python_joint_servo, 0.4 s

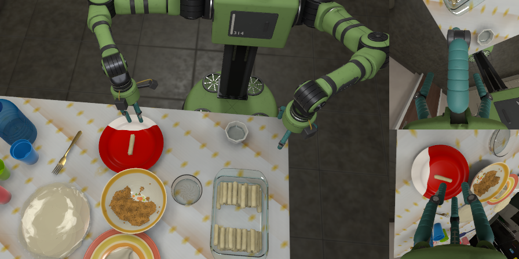R joints 122 85 -114 111 -82 78 -122, 444 -374 201, 27 18 -95, 49 82 29, 34. L joints 118 27 -100 79 114 -98 52, 512 124 314, 0 0 -100, 0 -100 0, 102. Torso joints 657. Camera 983 -120 1346, -41 -4 -91, -9 100 0
right.servo_j([2.126, 1.478, -1.983, 1.941, -1.432, 1.360, -2.127])
right.gripper.move(0.034)
left.servo_j([2.059, 0.464, -1.741, 1.374, 1.988, -1.710, 0.902])
left.gripper.move(0.102)
torso.move(0.657)

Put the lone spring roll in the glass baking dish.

right.servo_j([2.008, 1.700, -2.055, 2.087, -1.653, 1.017, -1.789])
